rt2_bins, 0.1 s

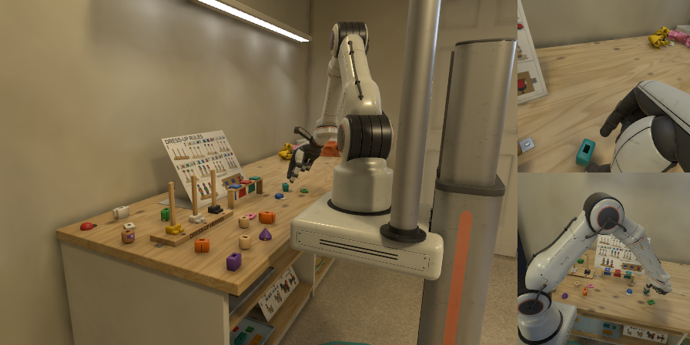R 475 -506 67, 31 22 -92, 57 -82 0, 29, tips 21 32 177, 21 102 178, 9 61 105, -14 57 94, -31 55 85. Base. Camera -113 870 415, 47 -86 -21, -88 -48 0

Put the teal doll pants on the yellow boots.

0 132 130 121 128 128 128 202 128 128 128 128 128 128 128 128 128 128 128 128 128 128 128 128 128 128
